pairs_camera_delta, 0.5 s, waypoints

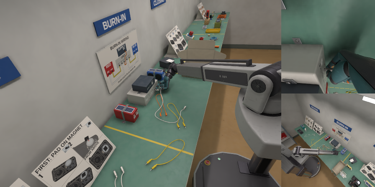R 130 -43 1297, -89 39 -25, 29 89 36, 0, tips 9 49 118, 15 65 123, 6 33 71, -8 29 64, -17 31 57. Base. Camera 785, -15 -80 -58

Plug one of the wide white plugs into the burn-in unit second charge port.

position x=-3 y=+0 z=+0 rotation rx=+0.3 ry=-0.1 rz=+0.5 thumb thumb_x=+11 thumb_y=+25 thumb_z=-15 index index_x=+6 index_y=-32 index_z=-12 middle middle_x=+1 middle_y=-1 middle_z=+0 ring ring_x=+0 ring_y=+1 ring_z=-1 little little_x=+1 little_y=+0 little_z=+1 | base forward=+0 left=+0 turn_left=+0.0
